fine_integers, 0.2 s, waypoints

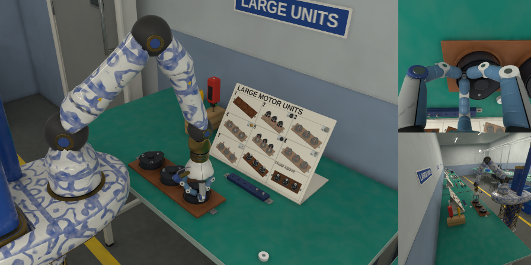R 385 -161 45, -1 0 -100, 51 86 0, 11, tips 0 -14 132, 11 6 132, -12 6 132. Base. Camera -292 -869 871, 59 62 -51, 73 -69 1
38510,-16073,4527,-8365,-30175,-21,1117,0,-1443,13212,1128,612,13244,-1185,645,13219,0,0,0

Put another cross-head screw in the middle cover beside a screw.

38510,-16071,4525,-8364,-30176,-20,1586,0,-1598,13211,1451,769,13252,-1368,762,13229,-7,-7,0
